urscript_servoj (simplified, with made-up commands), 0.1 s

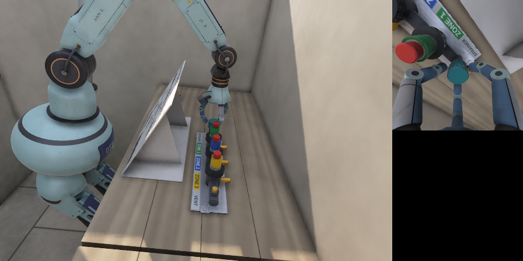R joints -7 22 107 -2 41 -98, 446 60 86, 0 0 -100, -28 96 0, 49, tips 0 -32 147, 28 16 147, -28 16 147. Torso joints 234. Base. Camera 370 -713 521, 1 85 -53, 100 4 8
servoj([-0.1289, 0.3901, 1.8760, -0.0346, 0.7103, -1.7037])
rq_move(168)
set_thumb([0.000, -0.032, 0.147])
set_index([0.028, 0.016, 0.147])
set_middle([-0.028, 0.016, 0.147])
set_torso([0.234])
set_base([0.000, 0.000, 0.0000])

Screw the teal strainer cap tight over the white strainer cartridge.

servoj([-0.1288, 0.3918, 1.8760, -0.0349, 0.7086, -1.7313])
